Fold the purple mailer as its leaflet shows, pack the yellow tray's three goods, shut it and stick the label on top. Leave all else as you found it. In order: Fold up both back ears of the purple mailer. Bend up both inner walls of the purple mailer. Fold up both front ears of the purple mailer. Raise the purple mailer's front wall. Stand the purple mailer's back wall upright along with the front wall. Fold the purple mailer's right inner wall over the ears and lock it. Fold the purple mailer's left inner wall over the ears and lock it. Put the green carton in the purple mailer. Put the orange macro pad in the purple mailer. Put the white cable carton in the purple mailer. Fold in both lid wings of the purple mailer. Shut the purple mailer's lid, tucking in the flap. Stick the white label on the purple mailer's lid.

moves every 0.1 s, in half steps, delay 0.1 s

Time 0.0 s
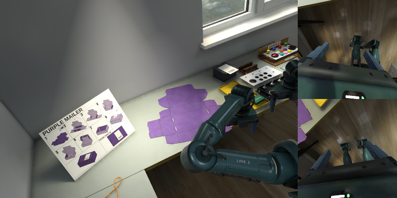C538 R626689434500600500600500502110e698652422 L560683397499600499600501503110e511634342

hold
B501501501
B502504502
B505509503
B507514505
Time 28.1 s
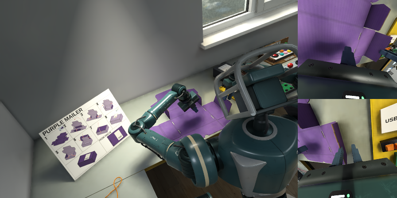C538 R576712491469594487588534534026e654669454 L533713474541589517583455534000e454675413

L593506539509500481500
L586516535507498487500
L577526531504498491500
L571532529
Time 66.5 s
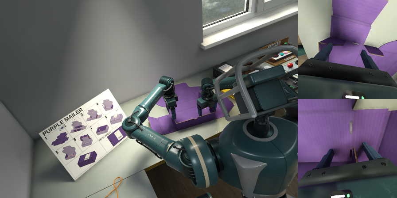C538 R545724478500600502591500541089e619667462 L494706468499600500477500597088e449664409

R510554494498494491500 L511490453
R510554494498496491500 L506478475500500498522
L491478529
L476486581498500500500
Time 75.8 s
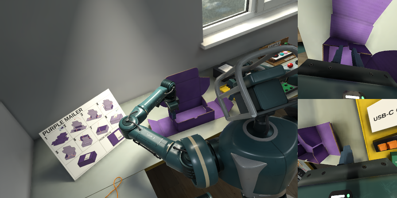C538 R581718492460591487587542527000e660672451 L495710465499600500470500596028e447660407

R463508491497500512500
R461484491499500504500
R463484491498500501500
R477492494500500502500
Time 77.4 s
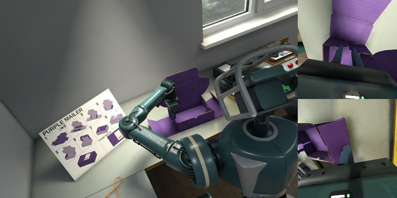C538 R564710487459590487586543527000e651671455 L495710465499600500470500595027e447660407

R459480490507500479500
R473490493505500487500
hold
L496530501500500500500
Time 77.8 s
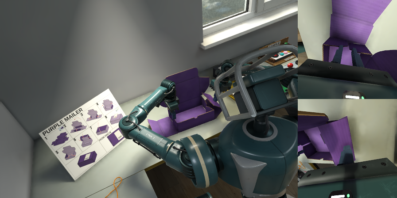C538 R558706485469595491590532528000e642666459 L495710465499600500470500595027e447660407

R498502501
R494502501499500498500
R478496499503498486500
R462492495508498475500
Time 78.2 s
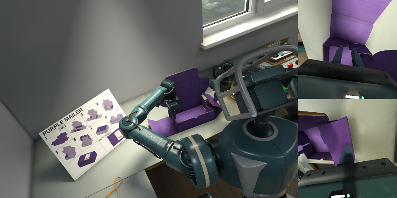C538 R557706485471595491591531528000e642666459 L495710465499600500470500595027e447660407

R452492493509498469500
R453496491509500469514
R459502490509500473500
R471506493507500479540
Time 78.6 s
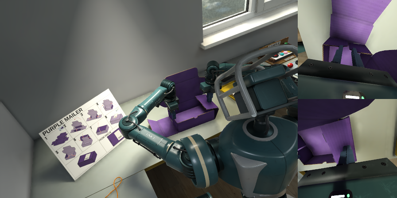C538 R548704482492600498595508531005e625660462 L495710465500600500470500595028e447660407

R486508499505500489540
R497506503500500498540
R505504505497500503500
R507504506496500507500
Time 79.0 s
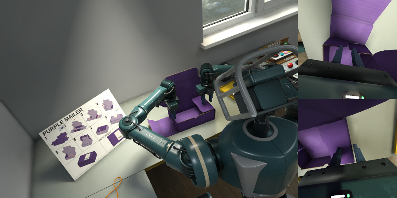C538 R546704482499600500595501531041e618657462 L495710465500600500470500595027e447660407

R507508504497500512500
R507510504494500515500
R507510506493500519500e537514499
R501510504493500521494e538514497
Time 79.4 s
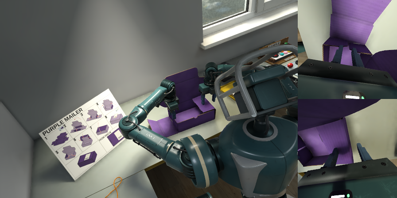C538 R548705482489599497594512531058e623660462 L495710465500600500470500595028e447660407

R481512495494500515500
R465514490
R471510493
hold
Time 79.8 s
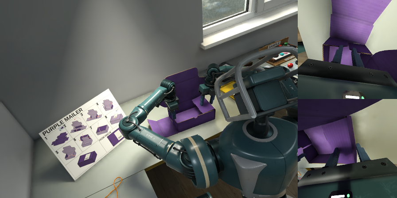C538 R543707481480598494593521530052e626662462 L495710465500600500470500595027e447661407

hold
hold
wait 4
R497506505
hold
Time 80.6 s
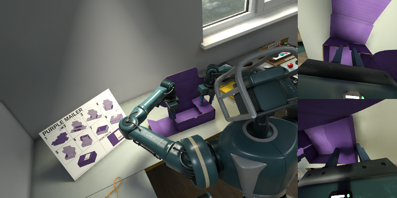C538 R543707481480598494593521530052e625663462 L495710465500600500470500595027e447661407

hold
hold
R500518510514500493497
R500532518527500484492
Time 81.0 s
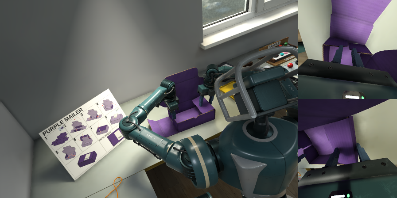C538 R543708482481598495593520530052e625663462 L495710465500600500470500595027e447661407

R497540520531502481500
R497544520535502484494
R497540522536502494500
R498534524535500506489
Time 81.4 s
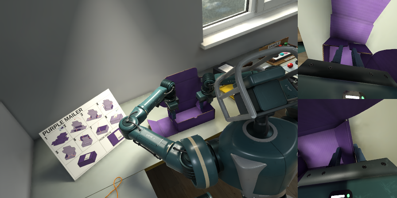C538 R543715485492598517595502532039e621661462 L495710465500600500470500595028e447661407

R500526525534500512500
R500520525532500512490
R506512520521500507487
R508508510506500501490 L498530501500500500495
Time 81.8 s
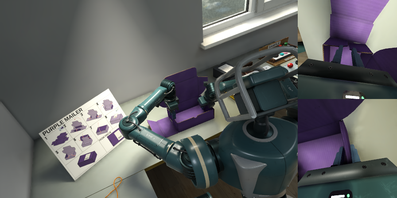C538 R543720490485589544595500532017e625663462 L495710465500600500470500595028e447661407

R509506506 L498528501
R507506506500500500497 L500526502
L499522504
R503510505 L499520504
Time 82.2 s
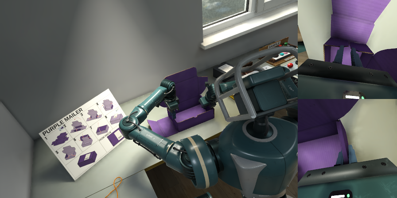C538 R544721491485588545595500532009e627663462 L495710465500600499470501595023e448661407

R501518504
R501524502
R500502502500500500500 L499502504500500500500
R500502502498500500504
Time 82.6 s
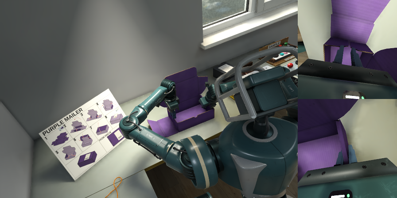C538 R544721491485588546595500532009e627664462 L495709465500600499470501595022e448661407

L500504502
hold
R500502500500500500497
hold
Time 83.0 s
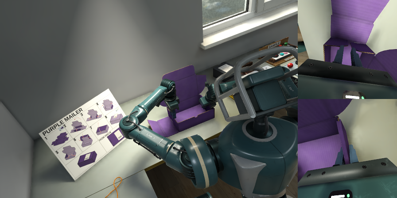C538 R544721491484588545595500532013e627663462 L495709465500600499470501595023e448660408

L498512501
R502504499498502500497 L498520501502500500500
R502512499 L498522501
R500522500
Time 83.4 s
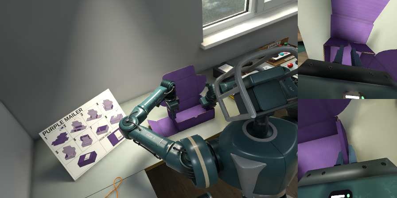C538 R545721491485588545595500532009e627663462 L495709465500600500470500595023e448660407

R500530500 L498522501500500500500
R500540500
R500542500
R500544500496500499504
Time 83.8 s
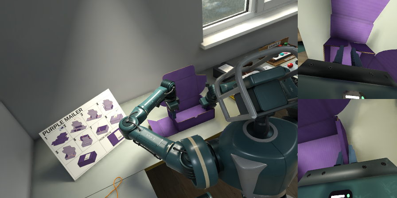C538 R545721491485588546595500532009e627664462 L495709465500600501470499595023e447661407

hold
R500538502500500498497
hold
R501534504504500499497
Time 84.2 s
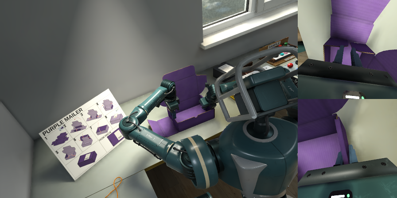C538 R545723490485589543595501532011e627664462 L495709465500600501470499595022e447661407

hold
hold
R499528504504498501504 L497500503500494500539
R497522505 L497484505500490500500
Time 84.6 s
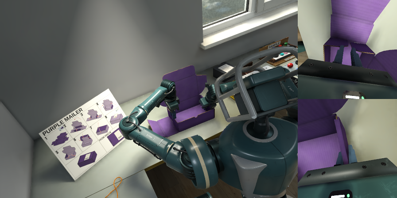C538 R545723490485589543595500532011e627664462 L495709465500600500470500595022e447661407

R499516506504496501500 L497482505
R498512508506496499500 L497490505
R501512506 L495498505
L495500503500498500508
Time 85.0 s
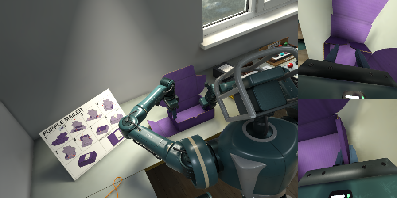C538 R544722491484589543594500534013e627664462 L495707466500600500466500594056e447660407

L498510501
L500522502500500500491
L500526502
L501526502
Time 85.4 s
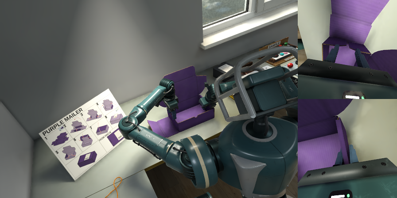C538 R544722491484589543594500534013e627664462 L494708466500600501465499594050e447660407

L500526500
L500526500
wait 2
R501514504502500500497 L500528500
L500530500
R503524505
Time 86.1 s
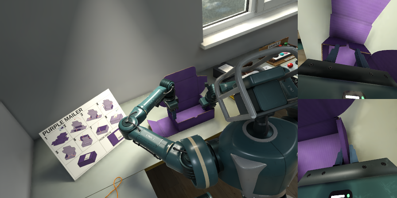C538 R544722491484589543594500534013e627664462 L494708466500600502465498594049e447661407

R501532504502498500497
R501536502
R500536502502498500500
R500536502
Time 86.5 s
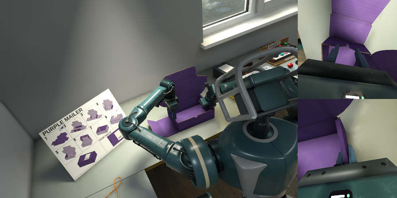C538 R544722491485589544594500533010e627664462 L494709466500600502465498594049e447661407

hold
hold
R500536502502498500504
hold
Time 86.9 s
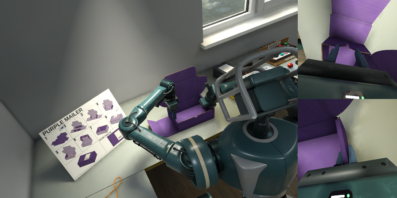C538 R544722491484589544594500533009e627664462 L494709466500600502465498594049e447661407

R499504504500500500500 L499504506498500500500
R499502506500500500497
hold
R500504502 L500506498
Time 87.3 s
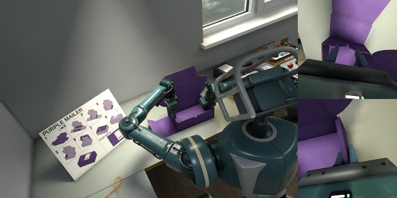C538 R544722491485590541594501533013e627664462 L494708467500600501465499594050e447660407

hold
R500506502504500501497
R502514500506500499500 L501514496
R504528499508498500500 L503524495498500500500
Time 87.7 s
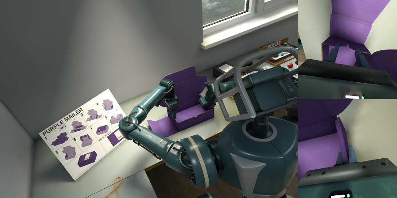C538 R544722491485589542594500533010e627664462 L494708467500600502465499594050e447660407

R504534499 L503526495
R504536499504498501500 L503526497
L500526498496502499500
R502536500504498499504 L500526498
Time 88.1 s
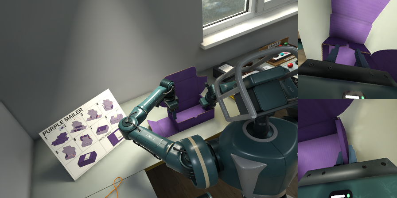C538 R544722491484588544594500534009e627664462 L494709466500600502465498594049e447661407

hold
R504536501504500501497
hold
hold
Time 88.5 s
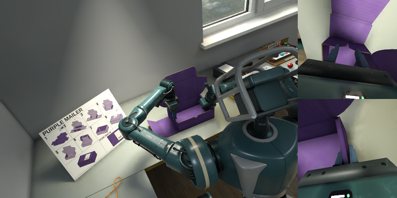C538 R544723491484589543594500534012e627664462 L495709466500600502465498594049e447661407

hold
R501524502506498499500 L507514504496498501500
R501516502506496499500 L513500505496498501491
R501514504 L513482499498498500500
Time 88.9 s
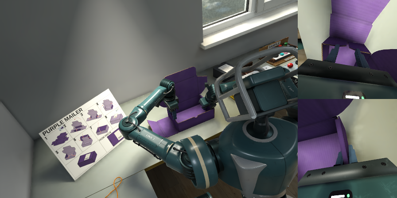C538 R544723491484589543594500534010e627664462 L495709466500600501465499594049e448661407

R501514504508498502503 L505466489500504498460
R501516504508498502497 L482472481500530500460
R501516502506498501495 L460490478500558500500
L450498478500570500500
